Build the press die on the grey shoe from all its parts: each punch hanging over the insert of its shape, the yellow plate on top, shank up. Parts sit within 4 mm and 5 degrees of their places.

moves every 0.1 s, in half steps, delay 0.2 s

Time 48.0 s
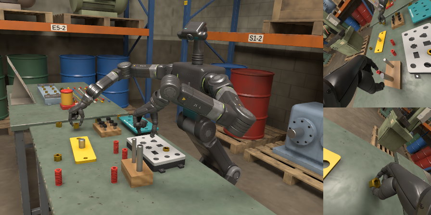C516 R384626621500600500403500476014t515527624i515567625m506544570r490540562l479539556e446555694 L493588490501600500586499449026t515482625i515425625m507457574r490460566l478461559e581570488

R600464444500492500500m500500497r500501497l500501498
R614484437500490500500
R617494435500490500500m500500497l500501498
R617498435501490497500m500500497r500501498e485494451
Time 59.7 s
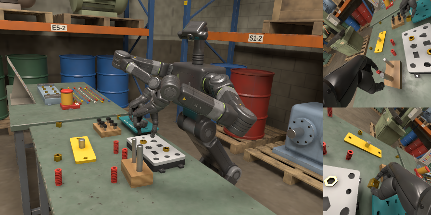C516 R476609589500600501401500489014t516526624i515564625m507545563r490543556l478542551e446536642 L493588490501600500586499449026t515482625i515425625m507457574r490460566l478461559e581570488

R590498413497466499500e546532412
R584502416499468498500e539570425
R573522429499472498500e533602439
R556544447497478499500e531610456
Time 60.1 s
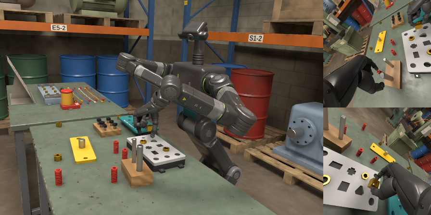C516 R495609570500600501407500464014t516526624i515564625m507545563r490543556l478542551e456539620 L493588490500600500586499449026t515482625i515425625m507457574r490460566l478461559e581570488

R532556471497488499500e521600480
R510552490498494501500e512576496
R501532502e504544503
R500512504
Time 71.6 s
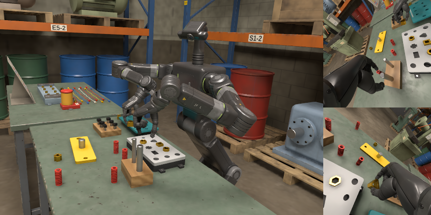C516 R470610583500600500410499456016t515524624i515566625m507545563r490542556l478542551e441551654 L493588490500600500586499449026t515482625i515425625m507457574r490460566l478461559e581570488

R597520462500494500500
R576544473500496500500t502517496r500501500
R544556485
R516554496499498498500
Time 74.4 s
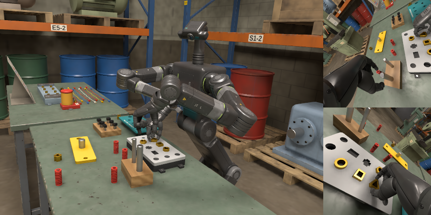C516 R499625571500600500413500450020t515522624i515568626m507545563r490543556l478542551e454558621 L493588490500600500586499449026t515482625i515425625m507457574r490460566l478461559e581570488

R469474557500546500500t500498500m500499506r500497504l500499503e497452506
R463492567500556500500t500499500r500498506l501498505e498454508
R464496569500558500500m499500506r500500504l500499503e497456511
R466498568502558499500m499500505r500500503l501498503e496458514
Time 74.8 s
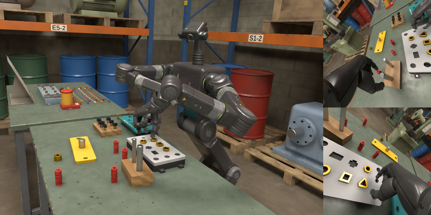C516 R493618580500600499403500477024t515520624i515573626m507544568r490540560l478541554e452549623 L493588490500600500586500449026t515482625i515425625m507457574r490460566l478461559e581570488

R464498569503558501500m500499505r500500502l501499503e498454517
R463500567503558501500m500500502r500500502e495458521
R463500567500558500500m500500502r500500502e493464529
R464498569500558500500m500500501r500500502l500500501e487468539
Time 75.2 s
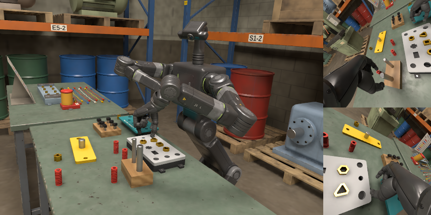C516 R487618593500600500401500514024t515519624i515574626m506543573r490541563l479539558e451542626 L493588490500600500586499449026t515482625i515425625m507457574r490460566l478461559e581570488

R464498569500558500500l500500501e481484549
R466498568502556499500e479488554
R465500566502556499500e485476553
R465500566500556500500e489478556
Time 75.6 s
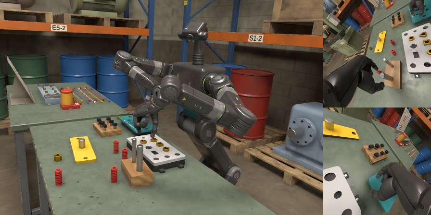C516 R479618607500600499415500553024t515519624i515574626m506543574r490541565l479539559e448536635 L493588490500600500586500449026t515482625i515425625m507457574r490460566l478461559e581570488

R465498566500556500500
R466498568502556499500
R464498569502556499500
R463498567501556502500
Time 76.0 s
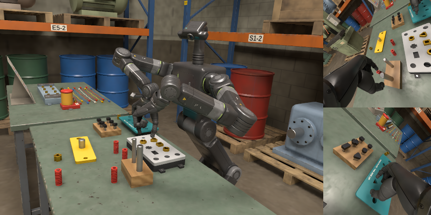C516 R472618620500600499444500583024t515519624i515574626m506543574r490541565l479539560e445533648 L493588490500600500586500449026t515482625i515425625m507457574r490460566l478461559e581570488

R465498566501556502500
R467500565500556500500
R466500568500556500500
R464498569500556500500
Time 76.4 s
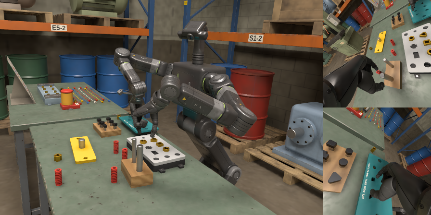C516 R463618636500600500487500599024t515519624i515574626m506543574r490541565l479539560e443535672 L493588490500600500586500449026t515482625i515425625m507457574r490460566l478461559e581570488

R466498568500556500500
R465500566500556500500
R465500566500556500500
R465498566501556502500
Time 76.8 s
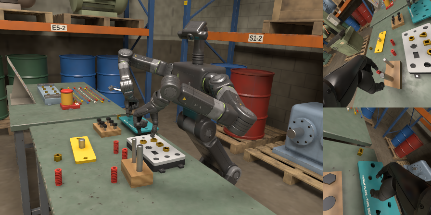C516 R457618648500600499523500597024t515519624i515574626m506543574r490541565l479539560e445537688 L493588490500600500586500449026t515482625i515425625m507457574r490460566l478461559e581570488

R467498565503556501500
R466498568502558499500
R465498566500556500500
R465500566501556502500
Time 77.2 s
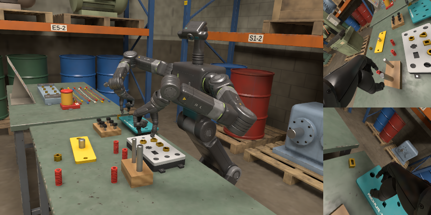C516 R449618662500600500561500579024t515519624i515574626m506543574r490541565l479539560e452540705 L493588490500600500586500449026t515482625i515425625m507457574r490460566l478461559e581570488

R467500565500554500500
R466502564500556500500
R466508564501554502500
R469530557501550502500
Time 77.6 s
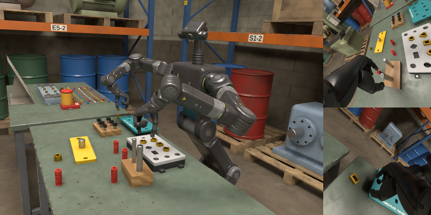C516 R442618676501600499588500548024t515519624i515574626m506543574r490541565l479539560e460545719 L493588490500600500586499449026t515482625i515425625m507457574r490460566l478461559e581570488

R475552547500540500500e512526514 Le500500500
R486560528500524500500e503522501
R495554512501510502500e494516492
R498532501
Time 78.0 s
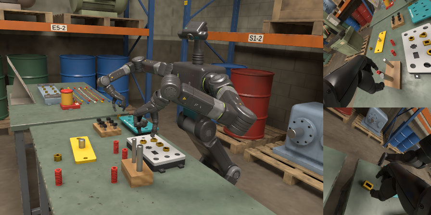C516 R436628688501600499599499515024t515519624i515574626m506543574r490541565l479539560e465551724 L493588491500600500586499449026t515482625i515425625m507457574r490460566l478461559e581570488

hold
hold
R502498499500500500500
Rt500503500i500496500
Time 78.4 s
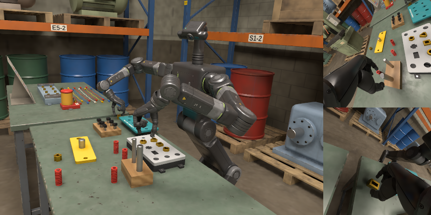C516 R435632688500600500599500515024t515519624i515574626m506543574r490541565l479539560e464552723 L493588490500600500586499449026t515482625i515425625m507457574r490460566l478461559e581570488

R501504497t500505500i500494500
R502508495t500505500i500494500
R502510495t500505500i500494500
R501508497t500504500i500494500
Rt500504500i500494500
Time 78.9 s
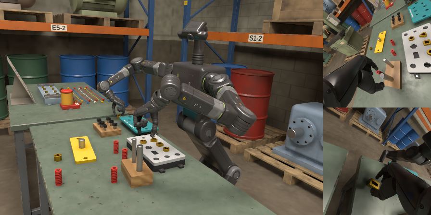C516 R435633687500600500599500514017t515524624i515569626m506543574r490541565l479539560e464552723 L493588490500600500586499449026t515482625i515425625m507457574r490460566l478461559e581570488

Rt500505500i500493500
Rt500505500i500499500
Rt500503499i501495498
Rt501510497i502488496m500500498r500500498l500500498
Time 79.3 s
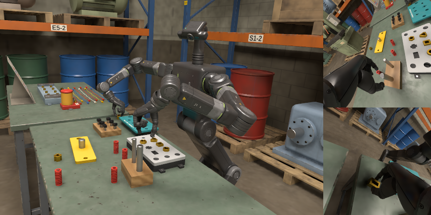C516 R435634687500600500599500514010t515528625i515563626m506543574r490541565l479539560e463552722 L493588490500600500586499449026t515482625i515425625m507457574r490460566l478461559e581570488

Rt501516495i503482494m500500497r500500497l501500497
Rt502518495i503482494m500500497
R502494499m500500497r500500497l501501497
R503466496500498500500m500500497r500500497
